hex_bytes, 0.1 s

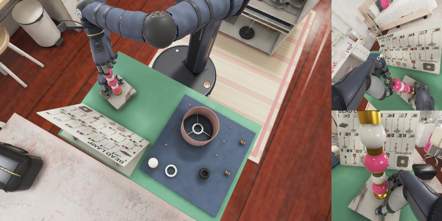R -264 1038 444, 45 81 -37, -64 0 -77, 59, tips 16 -4 125, 15 97 126, 6 43 75, -10 41 66, -22 39 59. L -250 782 432, -1 100 0, -28 0 96, 31, tips 15 -23 124, 24 -70 125, 6 -69 125, -10 -40 66, -21 -39 59. Base. Camera 1081, 0 95 30, 100 0 0

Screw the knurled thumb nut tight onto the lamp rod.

8008008008008008008B38008008008008008008008008008008008008008008008008008007FC7F8557AD2800800800800800800800800800800800800800800800800800800
